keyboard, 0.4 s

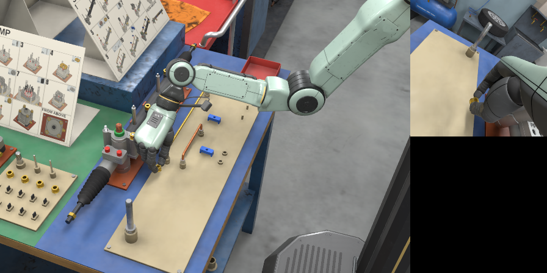R -77 1060 1032, 1 100 -3, -58 -2 -81, 1, tips 20 41 148, 22 70 150, 8 54 76, -14 51 67. Camera 2034, 3 68 74, 100 -5 0

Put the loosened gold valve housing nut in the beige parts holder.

> d1 f38 x1
